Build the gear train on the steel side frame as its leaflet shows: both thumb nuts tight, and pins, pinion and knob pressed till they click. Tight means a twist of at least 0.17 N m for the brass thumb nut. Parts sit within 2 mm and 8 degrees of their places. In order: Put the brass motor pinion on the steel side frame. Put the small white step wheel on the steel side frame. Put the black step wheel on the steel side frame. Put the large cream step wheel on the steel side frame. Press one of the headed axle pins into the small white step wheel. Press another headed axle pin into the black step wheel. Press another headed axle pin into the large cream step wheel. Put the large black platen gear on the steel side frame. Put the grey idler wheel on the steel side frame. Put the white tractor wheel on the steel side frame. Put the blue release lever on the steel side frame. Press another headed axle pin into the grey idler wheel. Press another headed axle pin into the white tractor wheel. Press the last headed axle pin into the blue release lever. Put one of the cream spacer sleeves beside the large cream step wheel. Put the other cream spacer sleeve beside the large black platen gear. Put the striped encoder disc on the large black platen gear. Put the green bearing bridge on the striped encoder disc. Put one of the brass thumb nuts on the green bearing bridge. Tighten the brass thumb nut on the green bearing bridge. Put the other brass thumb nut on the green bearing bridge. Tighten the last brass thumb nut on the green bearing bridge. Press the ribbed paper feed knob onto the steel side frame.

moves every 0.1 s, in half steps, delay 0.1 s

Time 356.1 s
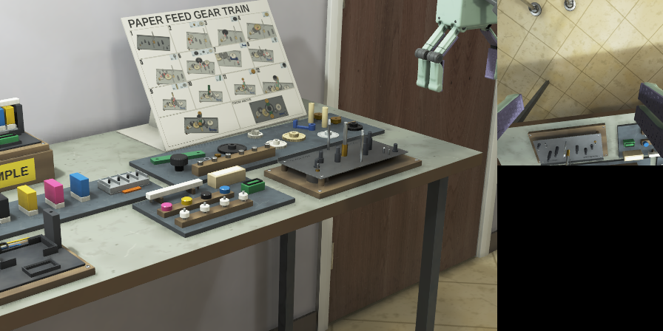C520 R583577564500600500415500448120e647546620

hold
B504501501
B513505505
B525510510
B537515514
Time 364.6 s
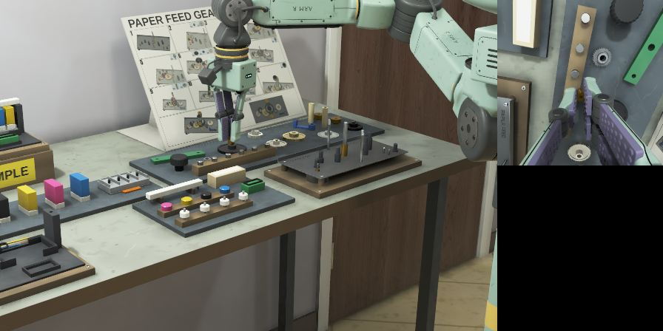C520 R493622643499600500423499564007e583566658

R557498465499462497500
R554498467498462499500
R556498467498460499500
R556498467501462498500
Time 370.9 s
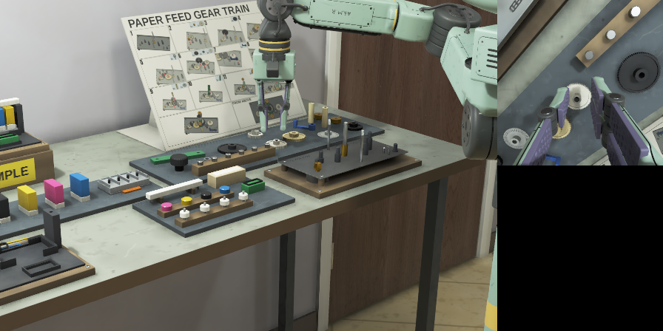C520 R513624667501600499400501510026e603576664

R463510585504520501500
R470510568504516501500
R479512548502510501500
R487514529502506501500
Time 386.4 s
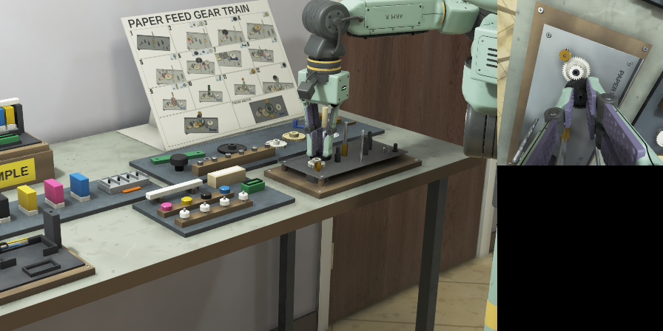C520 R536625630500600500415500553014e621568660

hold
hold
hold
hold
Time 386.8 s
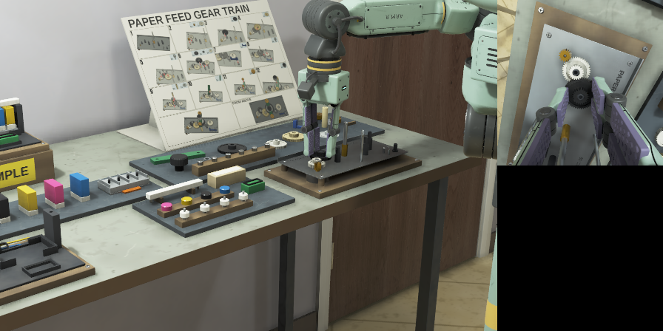C520 R536625630500600500415500553027e621568660

R500498500
R499482504
R496462511
R493446536
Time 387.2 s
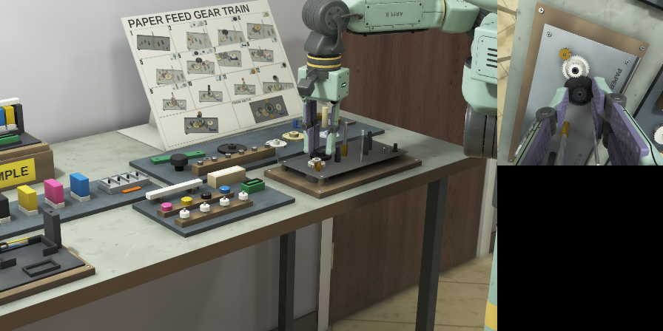C520 R536622631500600500415500553027e622567660

R489444562500500500503
R486456586
R483476595
R481490601
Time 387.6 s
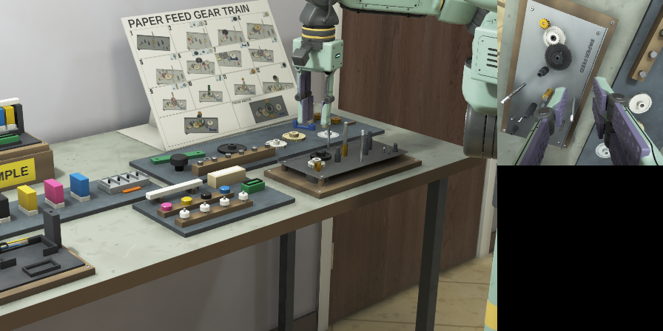C520 R534613642500600500415500553030e622566659

R481496601
R481498601
R481502601
R482520597
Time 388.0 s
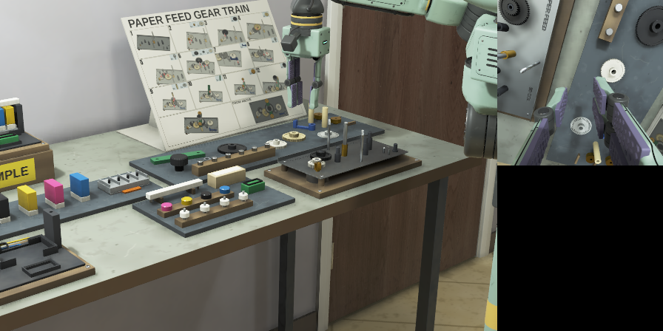C520 R530611667500600499415501553030e618568661

R484540587
R487560561
R494570534
R498560514
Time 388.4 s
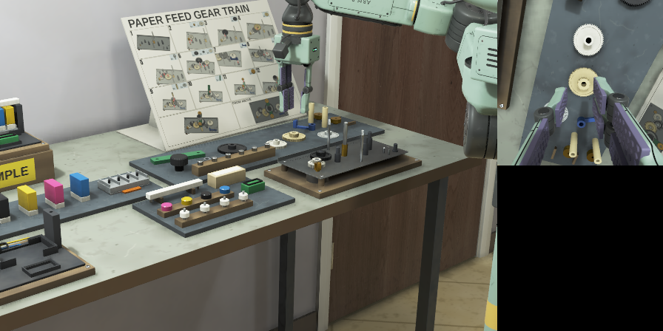C520 R527620683500600499415501553030e613574663

R499540504
R498520499
R500506500
hold
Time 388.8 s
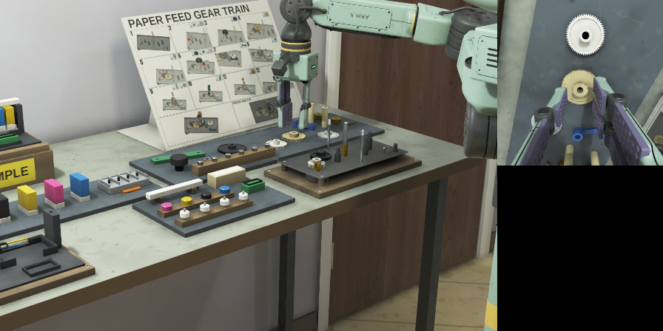C520 R526628684500600500415500553030e614578664

hold
R500510500
R502520501500498500500
R502522501
R500518500
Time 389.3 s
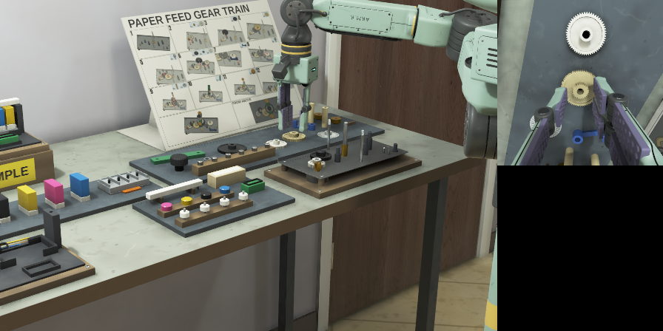C520 R527629684500600500415500553030e614579664

R500510500
R500504500
hold
R500500500500500500470
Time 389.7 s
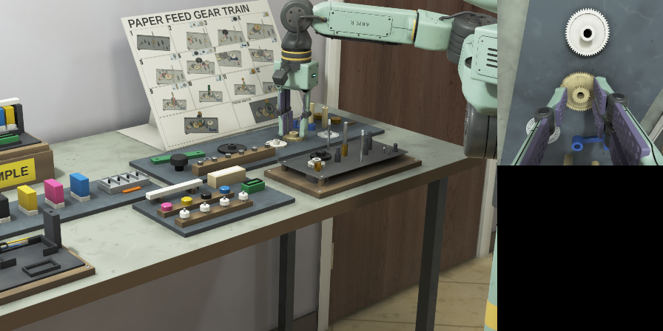C520 R527632684500600500415500552030e614580665

hold
hold
hold
hold
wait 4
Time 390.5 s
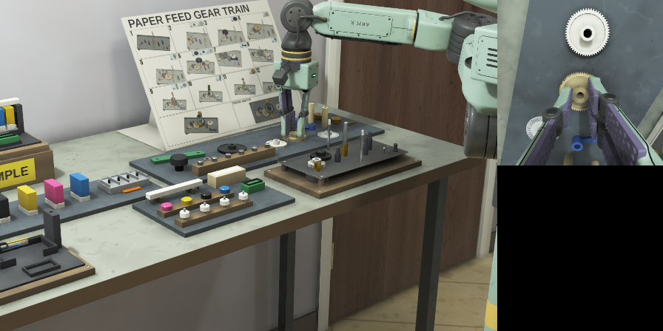C520 R527632684500600500415500552017e614580665

hold
hold
hold
R501490498
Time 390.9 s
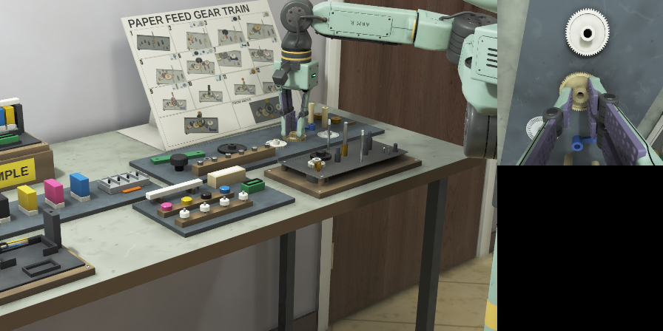C520 R527632684500600500415500552017e614580665

R501472496
R505448485
R511430466
R519424445
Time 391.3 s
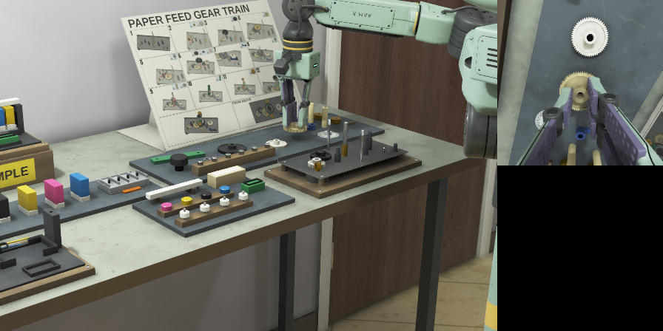C520 R527627683500600500415500552017e615577664

R524432430
R527444418
R529452413
R532456411
